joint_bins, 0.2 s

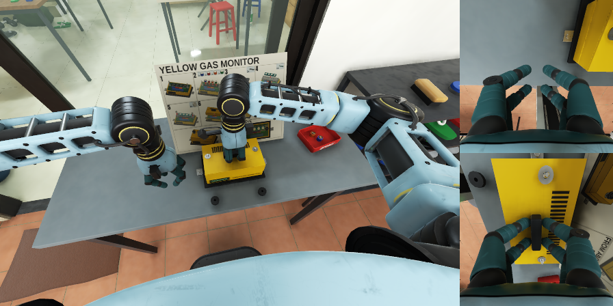R joints 74 33 -79 110 77 -96 75, 421 -79 96, 2 0 -100, 100 0 2, 16, tips 19 -16 130, 19 16 131, -19 16 131, -19 -16 131. L joints 92 44 -96 125 -92 85 -9, 366 111 106, 0 0 -100, 0 -100 0, 16, tips 19 17 131, 19 -15 130, -19 -15 130, -19 15 130. Torso joints 683. Base. Head -11 56. Camera 123 -13 551, 55 -11 -83, -19 -98 0

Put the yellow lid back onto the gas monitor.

128 128 128 128 128 128 128 72 128 125 128 128 131 128 128 131 128 128 126 128 128 128 128 128 128 128 128 46 128 128 128 128 128 128 128 128 128 128 128 128 128 128 128 128 128 128
